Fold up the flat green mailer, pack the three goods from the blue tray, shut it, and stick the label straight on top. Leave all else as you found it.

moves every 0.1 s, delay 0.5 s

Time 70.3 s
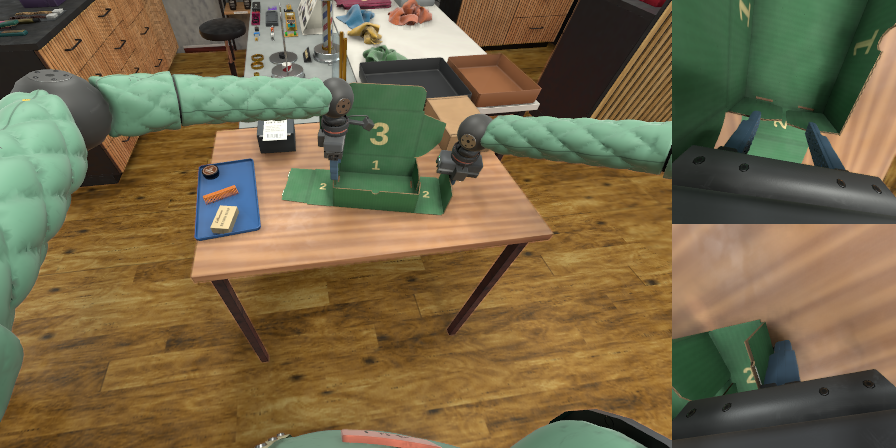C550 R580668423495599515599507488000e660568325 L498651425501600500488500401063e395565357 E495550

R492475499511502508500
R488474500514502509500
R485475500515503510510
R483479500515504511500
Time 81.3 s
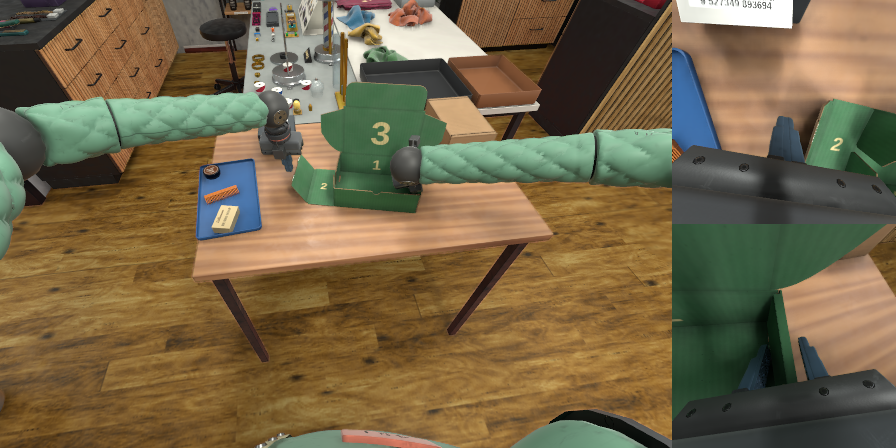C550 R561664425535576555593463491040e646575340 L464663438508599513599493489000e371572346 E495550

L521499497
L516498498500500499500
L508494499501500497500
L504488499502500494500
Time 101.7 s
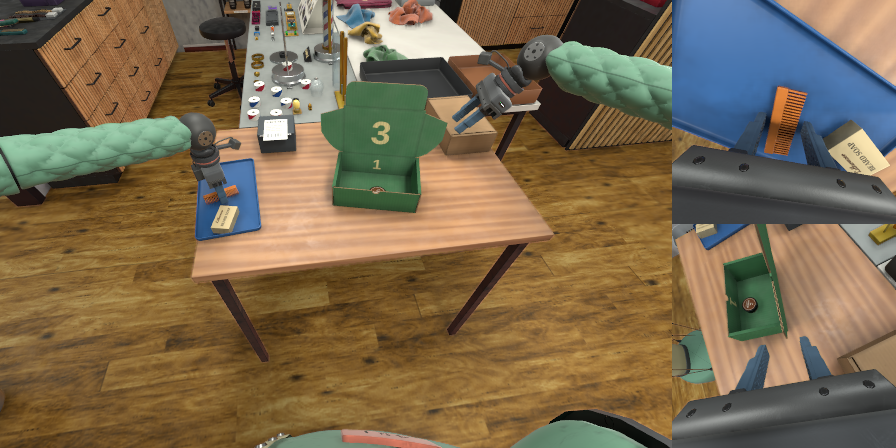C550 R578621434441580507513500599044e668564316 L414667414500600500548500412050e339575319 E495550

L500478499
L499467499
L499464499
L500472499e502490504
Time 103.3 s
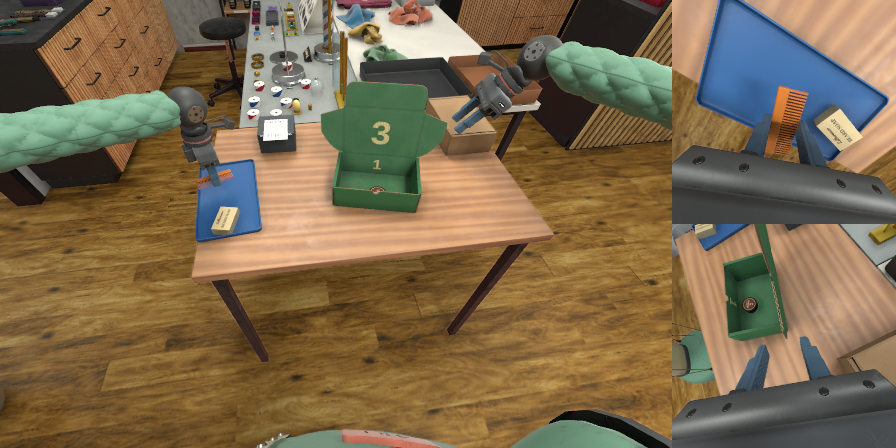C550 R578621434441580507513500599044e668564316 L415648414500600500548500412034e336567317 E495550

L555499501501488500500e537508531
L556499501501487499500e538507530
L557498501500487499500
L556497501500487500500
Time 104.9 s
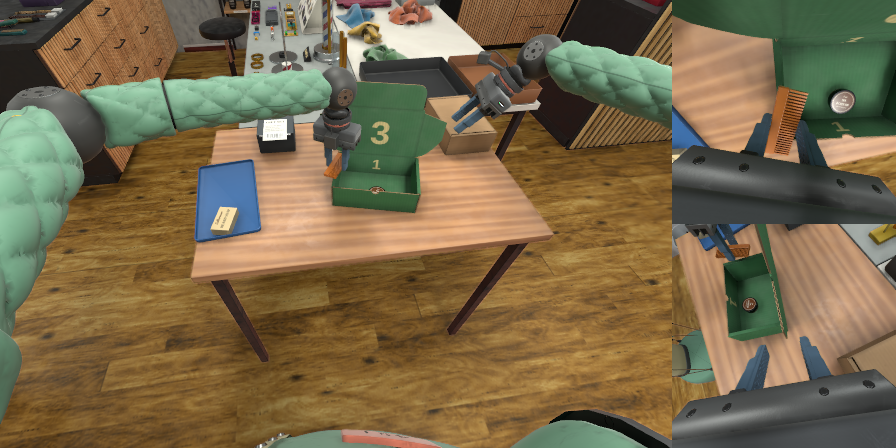C550 R577621433441580507513500599044e668564316 L502643418500600500592500462034e390570354 E495550

L550508501500491500500e559511504
L530526502500494500500e543521499
L512543502e529529496
L500548501e519529495
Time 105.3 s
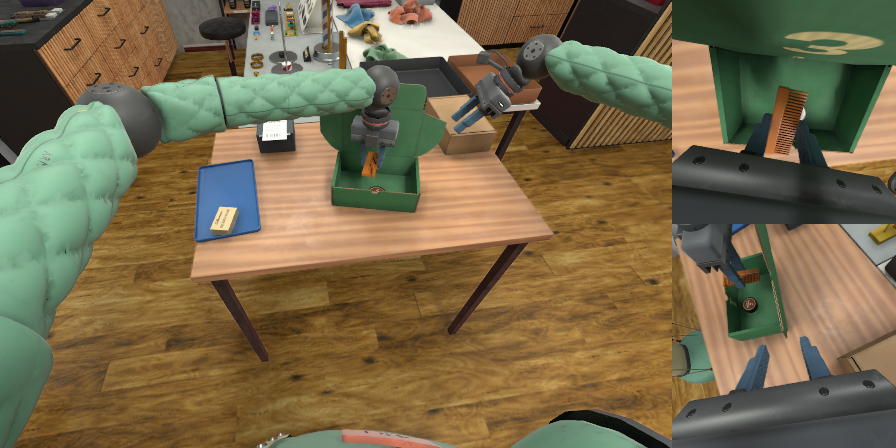C550 R577621433441580507513500599044e667564316 L526643419500600500597500476034e410572360 E495550

L498540500501500499500
L498527500
L499517498500500500513
L500506499
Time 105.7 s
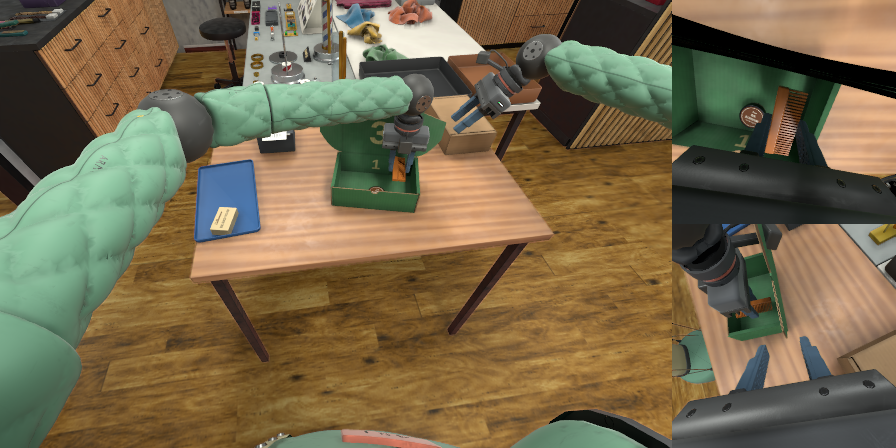C550 R577621433441580507513500599044e666564316 L542651420499600499599501487034e430575362 E495550

hold
hold
hold
hold
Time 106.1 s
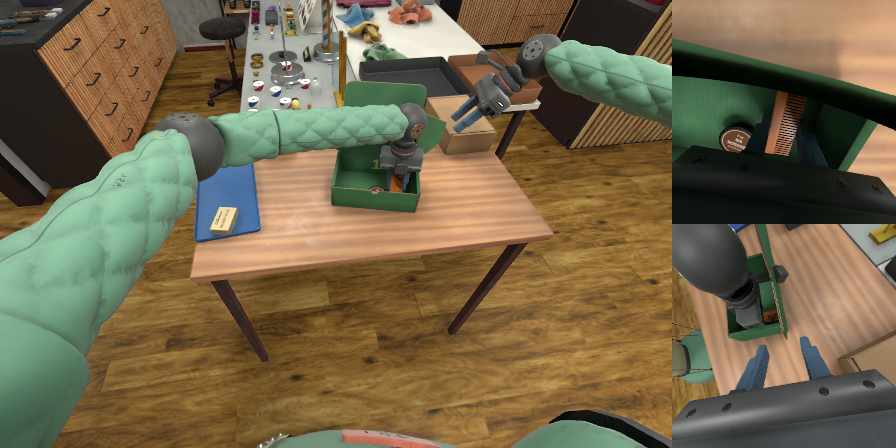C550 R577620433441580507513500599044e667563316 L543666420500600500599500487034e433584360 E495550

hold
hold
L499487498
L499473498
L499457498e503482504
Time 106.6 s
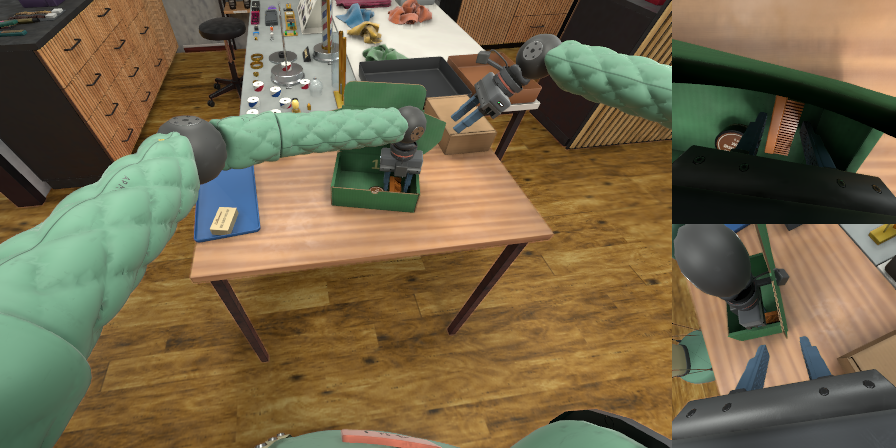C550 R577621433441580507513500599044e667563316 L543667421500600499599500487047e434586360 E495550

L496450495500500500503e497477504
L485453492e486480503
L471465490500500500509e473487500
L456481489e462493497
L448492488500499500505
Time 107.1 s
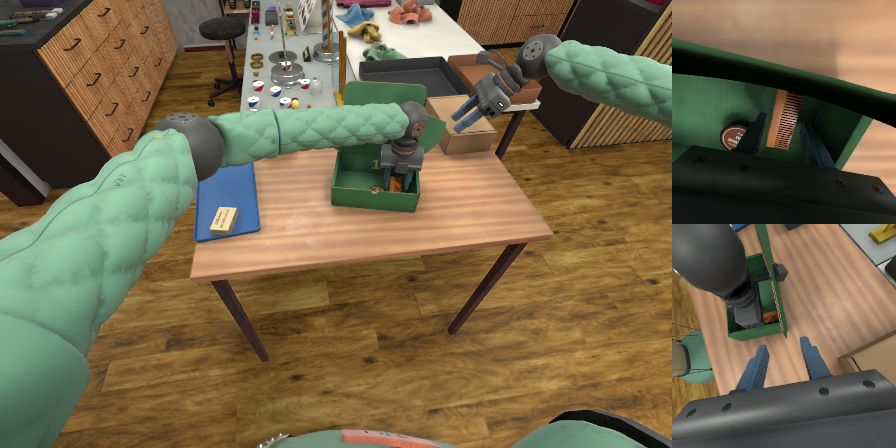C550 R577621433441580507513500599044e667563316 L543663420500600500599500487047e433583360 E495550

L444497487
L444498486499500500505
L444498486499500500500e456501488
L444498486500499500505e455498486
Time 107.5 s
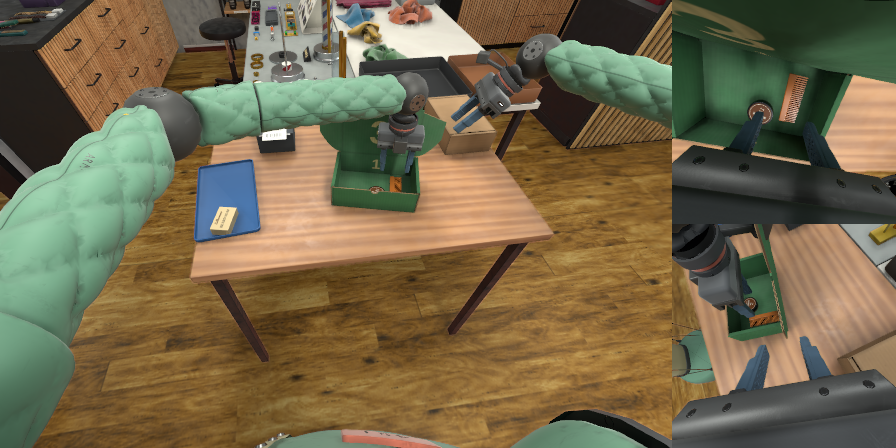C550 R577620433441580507513500599044e667563316 L537645418500600500599500487056e423573362 E495550

L445498487
L444499487499500500503
L443498486499500500500
L445498485e460499479
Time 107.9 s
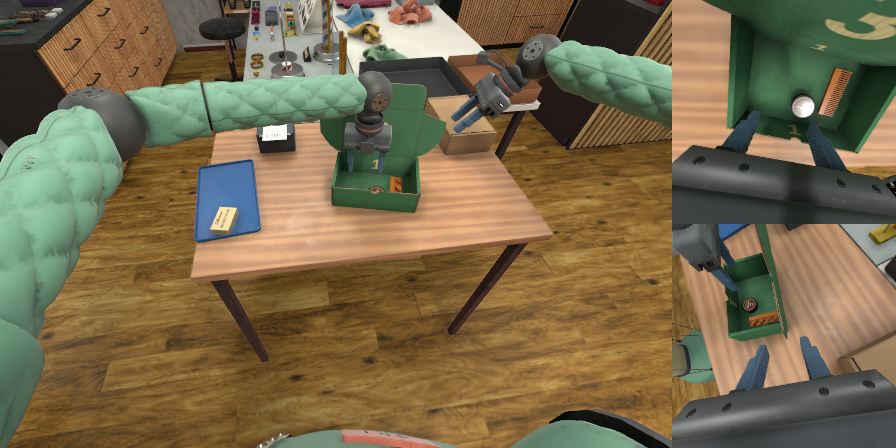C550 R577621433441580507513500599044e667563316 L515643413500600500599500487066e401573357 E495550

L445499485500499501500e461495478
L445499484
L445500483
L446499484
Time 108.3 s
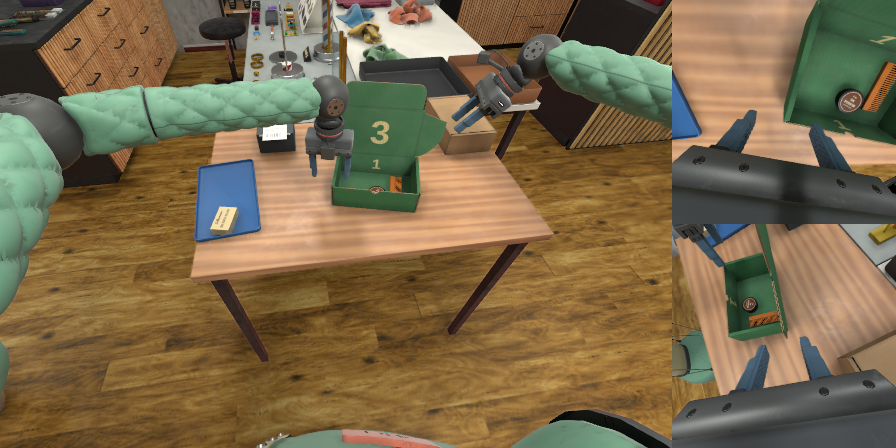C550 R577620433441580507513500599044e667563316 L489642407501600500599499488074e374571347 E495550

L445500484500499500500e465498471
L446500484e467498470
L446500483e467497468
L446501483499499500500e470498468
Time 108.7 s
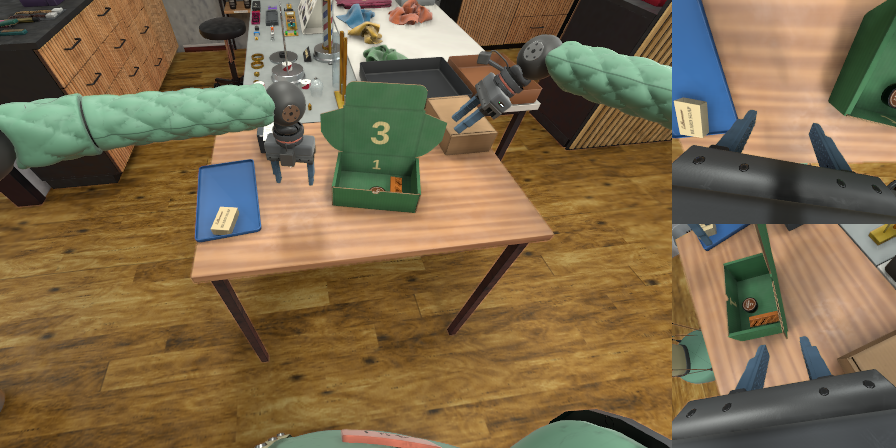C550 R578621434441580507513500599044e668564316 L469643402500600500599500489074e360570339 E495550

L448508484e473503468
L457516487e480506474
L474524491e491510487
L490524497e501510500
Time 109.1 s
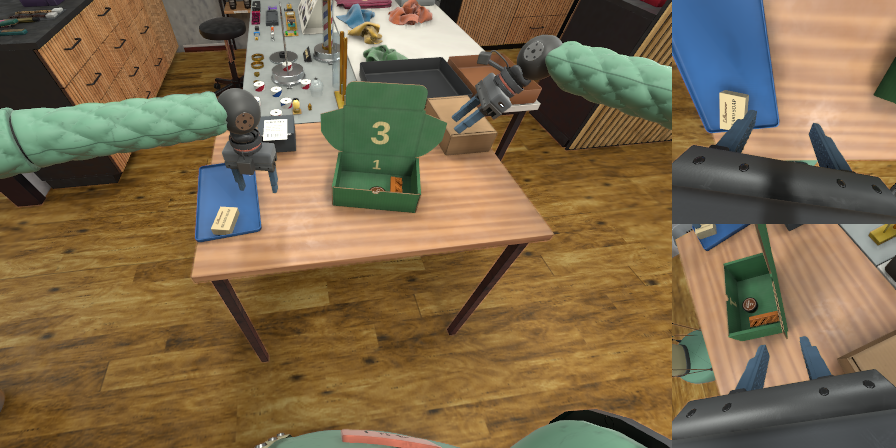C550 R578621434441580507513500599044e668564316 L446643396500600500599500490074e343568324 E495550

L499515499e505509505
Le505506505
L500499499
hold
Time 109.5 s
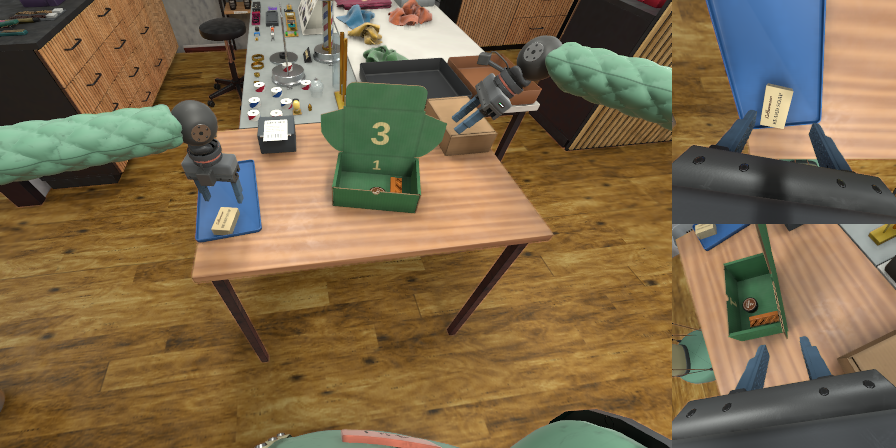C550 R578621434441580507513500599044e668564317 L426647390500600500600500491074e330568310 E495550

L499500498501500500496
L501507498
L502515497500499500495
L502521497500499500495
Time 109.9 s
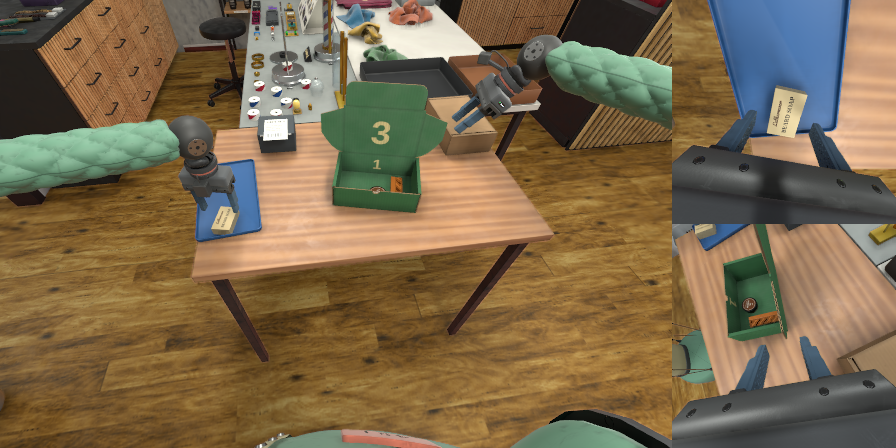C550 R578621434441580507513500599044e668564316 L423654389500600499600500491074e329571308 E495550

L501523497500500500495
L500519498500500500496e506508506
L499512499
L499506499
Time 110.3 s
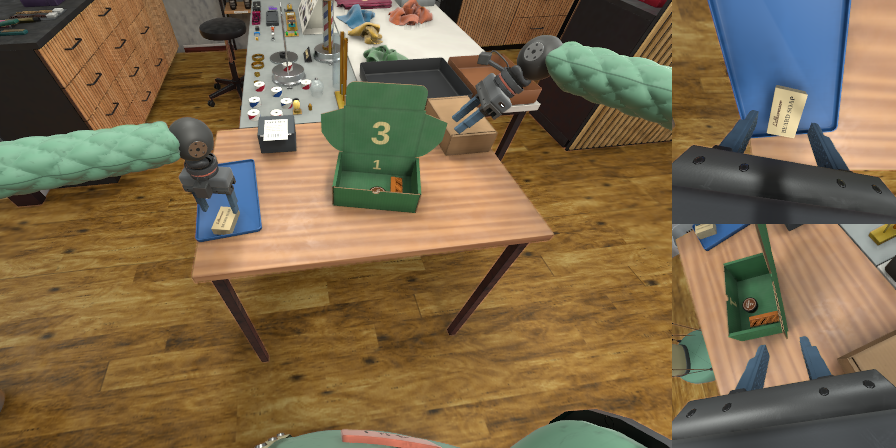C550 R578621434441580507513500599044e668564317 L423655389500600500600500491070e329571308 E495550

hold
hold
L499498499501500500495
hold
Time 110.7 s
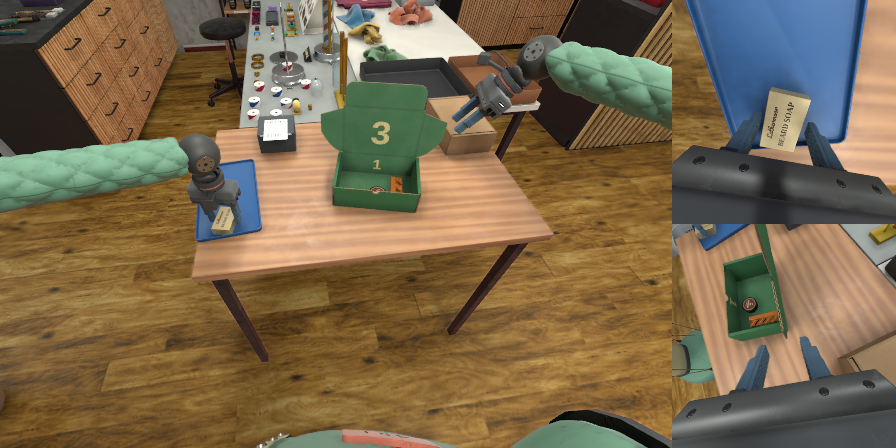C550 R578621434441580507513500599044e668564316 L424665388500600500600500491061e331575309 E495550

L499499499500500500495
hold
L500499499500500500495
hold
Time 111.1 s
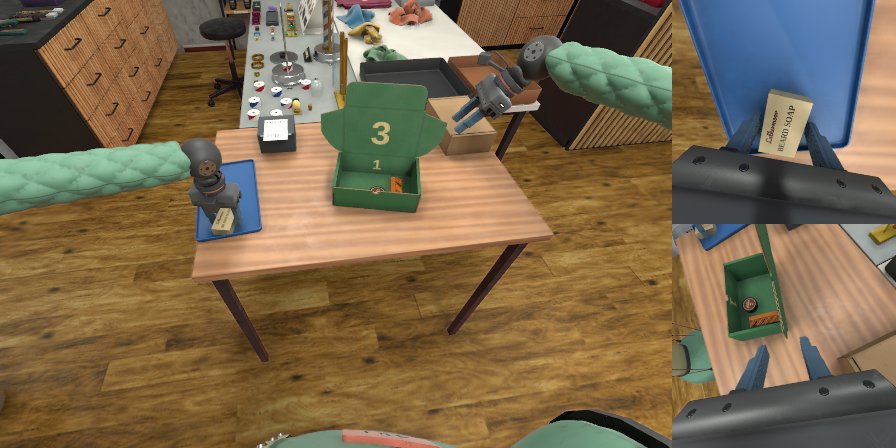C550 R578621434441580507513500599044e668564316 L424666388500600500600500491056e331576309 E495550

L499499499500500499495
hold
L499497499500500500495
L500486498
